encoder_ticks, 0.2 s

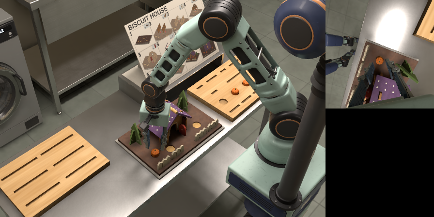R joints -32 33 -9 121 12 26 68, 408 166 83, 1 1 -100, 82 57 1, 42. Torso joints 451. Base. Camera -288 825 1196, 50 -51 -70, -71 -71 0
1688,2423,1942,3423,2183,2349,2824,42,451,0,0,2048

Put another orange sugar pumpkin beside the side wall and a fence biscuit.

1686,2347,1924,3423,2147,2428,2802,48,451,0,0,2048
